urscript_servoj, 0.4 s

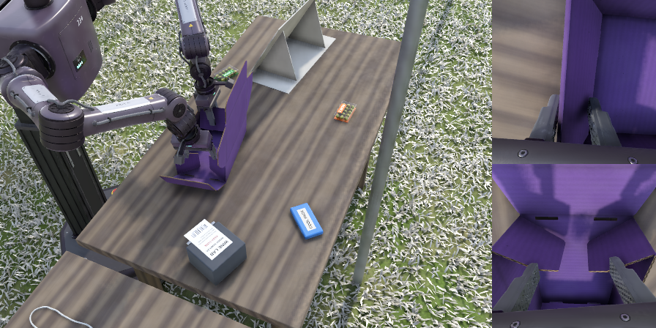R joints 100 43 -115 101 -52 10 58, 497 -121 91, 6 32 -95, -100 -1 -6, 79. L joints 98 26 -119 99 -60 -3 -22, 486 94 51, 12 -3 -99, -8 -100 2, 31. Torso joints 745. Base. Camera 892 -1108 1156, -17 66 -73, 98 19 -6
servoj([1.7400, 0.7498, -2.0146, 1.7667, -0.9161, 0.1809, 1.0202]) # right
rq_move(72) # right
servoj([1.7166, 0.4507, -2.0735, 1.7265, -1.0474, -0.0459, -0.3921]) # left
rq_move(184) # left
set_torso([0.745])
set_base([0.000, 0.000, 0.0000])

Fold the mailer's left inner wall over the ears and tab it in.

servoj([1.7152, 0.7343, -2.0292, 1.7410, -0.9084, 0.1736, 1.0083]) # right
rq_move(71) # right
servoj([1.6636, 0.3983, -2.0998, 1.6267, -1.0197, -0.0637, -0.4256]) # left
rq_move(185) # left
set_torso([0.744])
set_base([0.000, 0.000, 0.0002])
